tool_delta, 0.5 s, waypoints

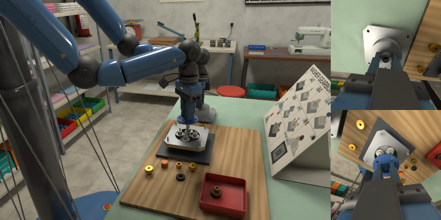R 68 380 726, 0 100 0, 47 0 -88, 23. L 150 461 989, 0 100 0, -34 0 -94, 34. Base. Camera 1367, -1 44 90, 100 3 0

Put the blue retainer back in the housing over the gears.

R499500550500500500477 L500500499500500500490 B500500500
